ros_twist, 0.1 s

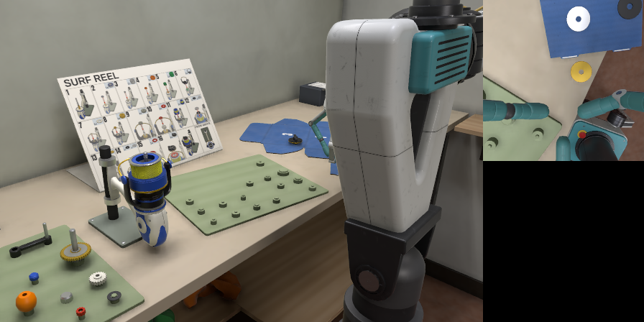R 299 -330 52, 0 0 -100, -99 14 0, 34, tips 0 -24 168, 20 12 167, -21 12 167. Camera -204 550 486, 63 -67 -39, -73 -69 1

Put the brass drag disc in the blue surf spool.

twist: {linear: {x: -0.021, y: -0.066, z: -0.071}, angular: {x: -0.01, y: 0.00, z: 0.20}}
gripper: {position: 0.035}
thumb: {thumb_x: 0.000, thumb_y: 0.000, thumb_z: 0.000}
index: {index_x: 0.000, index_y: 0.000, index_z: 0.000}
middle: {middle_x: 0.000, middle_y: 0.000, middle_z: 0.000}
